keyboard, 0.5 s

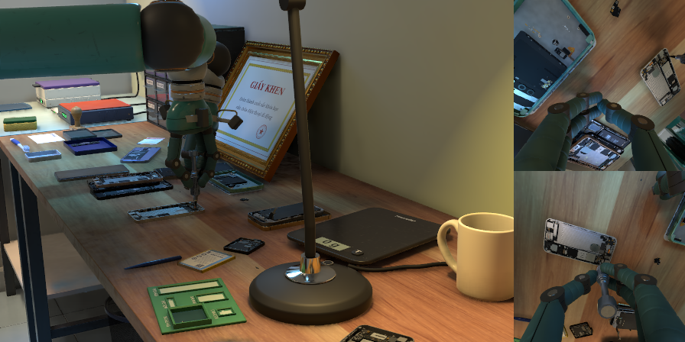R -124 326 1234, 1 100 0, 72 0 70, 3, tips 0 -10 145, 12 9 146, -12 12 145. L -137 354 1381, -20 95 -23, -34 -29 -90, 0, tips 0 6 145, 12 -4 146, -12 -3 146. Base. Camera 391, -1 25 97, 100 2 0

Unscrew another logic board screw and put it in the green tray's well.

R> a1 f3 x3 thumb 0 -5 4 index 0 5 3 middle 0 4 3
